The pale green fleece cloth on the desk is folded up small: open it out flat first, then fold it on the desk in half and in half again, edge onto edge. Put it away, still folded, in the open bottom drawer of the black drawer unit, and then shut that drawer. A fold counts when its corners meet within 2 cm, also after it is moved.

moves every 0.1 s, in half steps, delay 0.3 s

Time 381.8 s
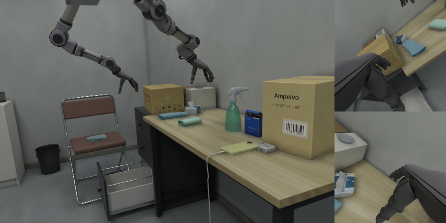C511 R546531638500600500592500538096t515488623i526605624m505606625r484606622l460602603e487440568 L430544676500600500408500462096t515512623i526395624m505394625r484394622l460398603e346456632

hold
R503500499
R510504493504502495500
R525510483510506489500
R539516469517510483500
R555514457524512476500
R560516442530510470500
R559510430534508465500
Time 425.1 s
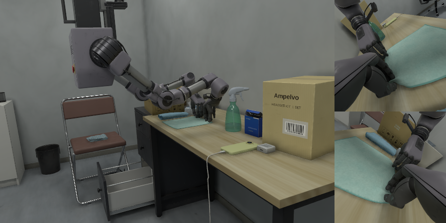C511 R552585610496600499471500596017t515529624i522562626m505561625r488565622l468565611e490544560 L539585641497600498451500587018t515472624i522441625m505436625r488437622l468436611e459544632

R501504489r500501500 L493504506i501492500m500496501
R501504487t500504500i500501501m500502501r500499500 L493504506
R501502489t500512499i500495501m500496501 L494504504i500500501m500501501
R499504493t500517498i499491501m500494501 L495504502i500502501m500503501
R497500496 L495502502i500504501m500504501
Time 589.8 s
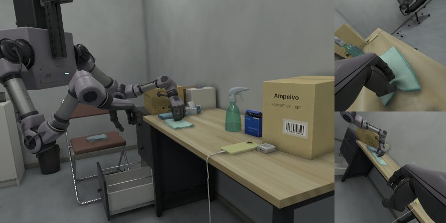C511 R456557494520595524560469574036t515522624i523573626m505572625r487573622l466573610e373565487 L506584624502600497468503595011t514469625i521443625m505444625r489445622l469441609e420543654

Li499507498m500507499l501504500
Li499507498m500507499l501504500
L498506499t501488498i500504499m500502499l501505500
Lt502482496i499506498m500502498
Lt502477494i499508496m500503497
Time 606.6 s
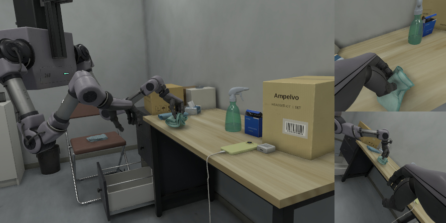C511 R455557494520595524560469574036t515522624i523573626m505572625r487573622l466573610e373565487 L509574594505592462408490463009t515469625i521444625m505446626r489451622l471451610e411564614

L483516494
L484514492498502499500
L491510496
hold
hold
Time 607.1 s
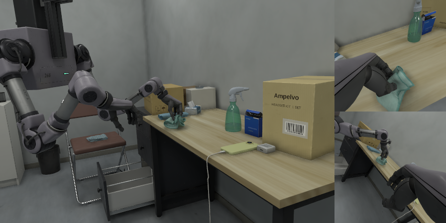C511 R455557494520595524560469574036t515522624i523573626m505572625r487573622l466573610e373565487 L506576593504592462408489463009t515469625i521444625m505446626r489451622l471451610e408565614

L500498500
hold
L500500500
L501508498504500502500
L502514496508500502500
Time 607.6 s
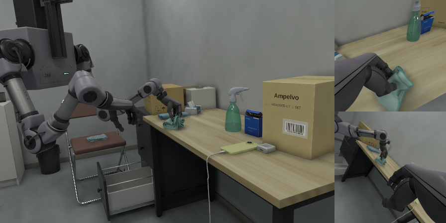C511 R455557494520595524560469574036t515522624i523573626m505572625r487573622l466573610e373565487 L505577593505592461407489464009t515469625i521444625m505446626r489452622l471451610e407565614

L501516494511500501500
L501516494511500501500
hold
hold
hold
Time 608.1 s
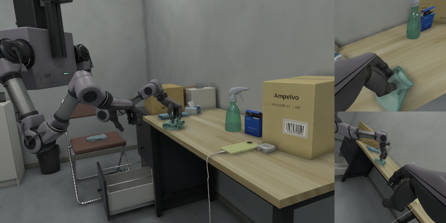C511 R455557494520595524560469574036t515522624i523573626m505572625r487573622l466573610e373565487 L505580592504594467407491464009t515469625i521444625m505446626r489452622l471451610e406566611

L500502500
hold
L500494500
L500480500
L500460500
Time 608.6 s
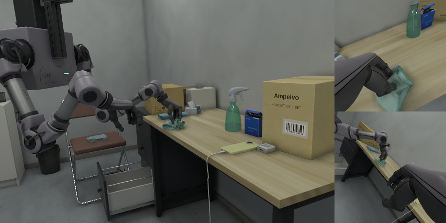C511 R455557494520595524560469574036t515522624i523573626m505572625r487573622l466573610e373565487 L506581592504595468407491463009t515469625i521444625m505446626r489452622l471451610e406566609

L500442500
L496434500
L480440500502504501500
L467452500504512500500
L461472497510522498500
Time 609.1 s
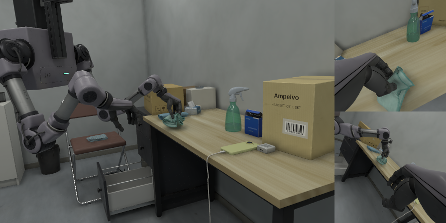C511 R455557494520595524560469574036t515522624i523573626m505572625r487573622l466573610e373565487 L505571592504595468407491463009t515469625i521444625m505446626r489452622l471451610e409565608

L457488498512532497500
L453500496514536498500
L446504497515536496500
L444508498515534496500
L440512496515536496500
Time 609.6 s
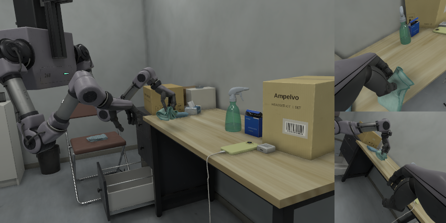C511 R455557494520595524560469574036t515522624i523573626m505572625r487573622l466573610e373565487 L496563592500597475402495480009t516469625i521444625m505446626r489452622l471451610e409565609

L440512496515536496500m500507497
L439510498514536498500
L439510498514536498500
L444510496512534497500
L453510496510526498500
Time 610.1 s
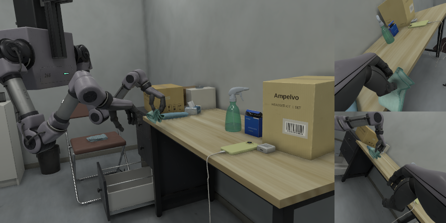C511 R455557494520595524560469574036t515522624i523573626m505572625r487573622l466573610e373565487 L480565592499599490401500512008t516468625i521444625m505446626r489452622l471451610e397568610

L468508498507518499500
L485504500504510500500
hold
Li499509497
hold
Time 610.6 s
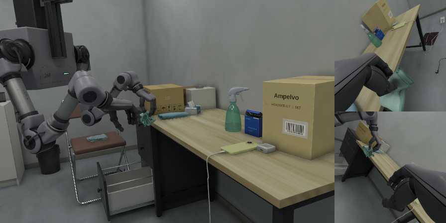C511 R455557494520595524560469574036t515522624i523573626m505572625r487573622l466573610e373565487 L469568591500600500406500535008t517468625i521444625m505446626r489452622l471451610e386570609

Lm500507497r500501500
Ll500501500 B500501502
Lt499483495 B498506511
B495513524
B492521539
B489528551
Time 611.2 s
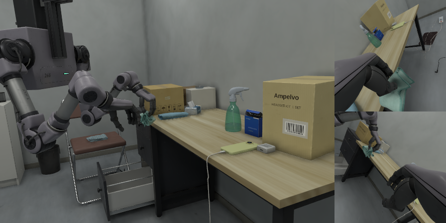C511 R456557494520595524560469574036t515522624i523573626m505572625r487573622l466573610e373565487 L468568592500600500406500535008t517468625i521444625m505446627r489452622l472451610e385570609

Lm500508497 B486534562
B484537570
B483539574
B482540576
B483539573
